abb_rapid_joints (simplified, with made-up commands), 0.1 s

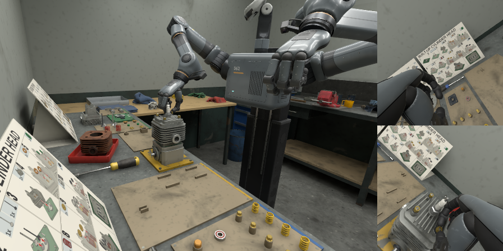R joints 127 64 -127 136 58 -52 107, 512 -77 179, 0 -1 -100, 100 1 0, 0, tips 17 34 108, 25 57 110, 6 44 75, -13 40 66. L joints 61 111 -46 121 93 -62 36, 539 375 318, 0 0 -100, -100 0 0, 6, tips 17 -30 108, 25 -62 109, 6 -44 75, -13 -40 66. Torso joints 673. Base. Camera 977 584 379, -62 -73 -29, -77 64 4
T_ROB_R: MoveAbsJ [126.5,64.3,-126.7,135.9,58.3,-52.1,106.7], v10, fine, tool0;
T_ROB_R: g_MoveTo 0.2;
T_ROB_R: Set_thumb [16.8,33.7,108.0];
T_ROB_R: Set_index [24.9,57.3,109.6];
T_ROB_R: Set_middle [5.6,43.5,74.9];
T_ROB_R: Set_ring [-13.1,40.2,66.4];
T_ROB_L: MoveAbsJ [60.8,111.0,-46.4,121.3,93.2,-61.5,36.1], v10, fine, tool0;
T_ROB_L: g_MoveTo 6.2;
T_ROB_L: Set_thumb [17.2,-30.5,107.8];
T_ROB_L: Set_index [25.3,-62.4,109.5];
T_ROB_L: Set_middle [5.6,-43.9,74.6];
T_ROB_L: Set_ring [-13.1,-40.1,66.3];
Set_torso [672.9];
Set_base [0.0,0.0,0.0];

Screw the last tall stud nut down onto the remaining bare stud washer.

T_ROB_R: MoveAbsJ [126.4,64.1,-126.7,135.8,58.1,-52.1,106.9], v10, fine, tool0;
T_ROB_R: g_MoveTo 0.1;
T_ROB_R: Set_thumb [18.3,36.2,105.5];
T_ROB_R: Set_index [24.9,53.9,106.6];
T_ROB_R: Set_middle [5.6,43.5,73.4];
T_ROB_R: Set_ring [-13.3,40.4,66.3];
T_ROB_L: g_MoveTo 5.9;
T_ROB_L: Set_thumb [17.3,-30.5,107.8];
T_ROB_L: Set_index [24.9,-61.6,109.4];
T_ROB_L: Set_middle [5.6,-43.3,74.5];
T_ROB_L: Set_ring [-13.3,-40.1,65.7];
Set_base [0.1,0.0,0.0];
